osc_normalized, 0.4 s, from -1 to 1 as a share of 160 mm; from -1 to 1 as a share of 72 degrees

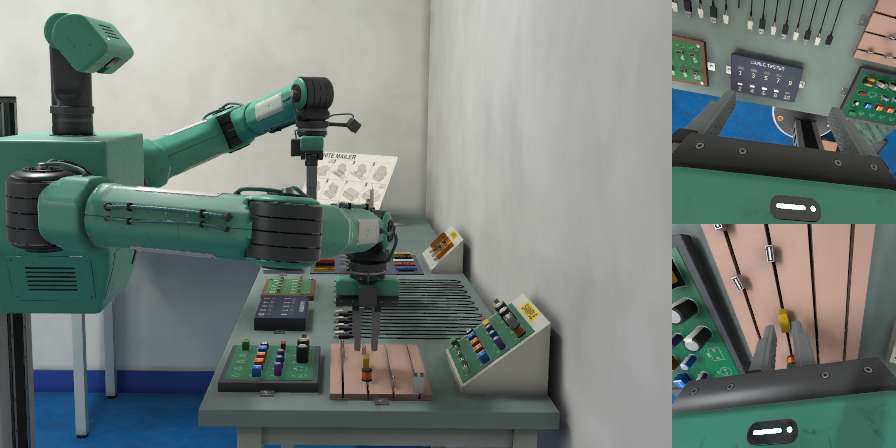R 582 -57 56, -1 -1 -100, 100 -3 -1, 19. L 482 281 292, 0 0 -100, 0 -100 0, 110. Camera 487 -1586 503, 3 99 -15, 100 -2 1

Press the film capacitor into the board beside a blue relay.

[0.008, 0.001, -0.044, 0.000, 0.000, 0.000, 0.65, 0.000, 0.000, 0.000, 0.000, 0.000, 0.000, -1.00]
